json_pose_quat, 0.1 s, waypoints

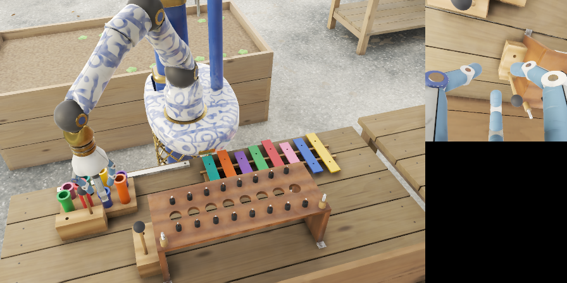R 433 -301 264, 2 4 -100, 30 95 5, 45, tips 0 -31 146, 27 15 147, -26 15 147. Base. Camera 1166 -155 1040, -72 17 -67, 25 97 -3
{"arm": {"position": [0.433, -0.301, 0.264], "rotation": [0.007, 0.152, 0.988, 0.023], "gripper": 0.045, "thumb": [0.000, -0.031, 0.146], "index": [0.027, 0.015, 0.147], "middle": [-0.026, 0.015, 0.147]}, "base": [0.000, 0.000, 0.000]}

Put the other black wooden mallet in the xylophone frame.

{"arm": {"position": [0.372, -0.349, 0.257], "rotation": [0.008, 0.151, 0.988, 0.037], "index": [0.026, 0.015, 0.147]}, "base": [0.000, 0.000, -0.001]}
